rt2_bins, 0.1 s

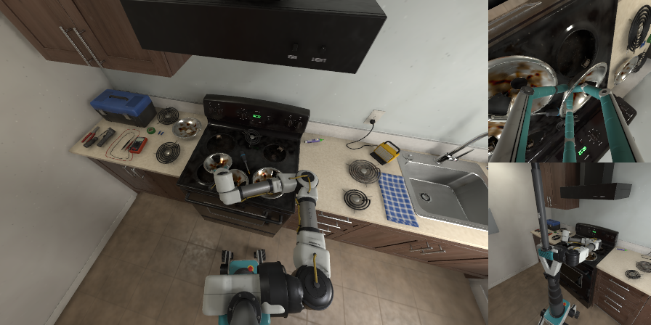R 582 128 110, 62 19 -76, 73 22 65, 0, tips 0 -10 198, 4 3 199, -4 2 198. Base. Head -1 56. Camera 77 -8 958, 56 -1 -83, -2 -100 0

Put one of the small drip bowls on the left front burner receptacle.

0 130 144 119 129 128 127 250 128 128 128 128 128 128 128 128 128 128 128 128 128 128
